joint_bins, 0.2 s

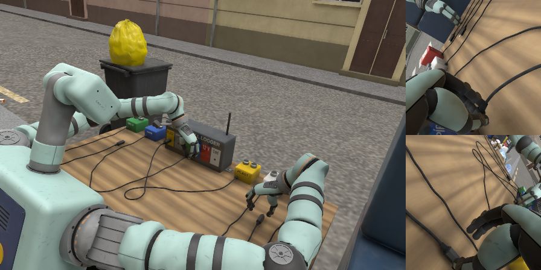R joints 68 95 -35 88 -80 104 67, 527 -379 49, 13 1 -99, -8 100 0, 39, tips 13 14 105, 20 65 105, 5 65 105. L joints 110 37 -62 70 129 -81 -16, 625 -40 52, 13 0 -99, 4 100 1, 8, tips 12 -27 105, 20 -46 106, 4 -50 106. Torso joints 90. Base. Camera -136 -577 575, 76 49 -42, 57 -81 10

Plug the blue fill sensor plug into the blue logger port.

125 130 128 127 130 127 124 121 128 128 128 128 128 128 128 128 128 128 128 128 128 128 128 128 0 128 128 128 128 128 128 128 128 128 128 128 128 128
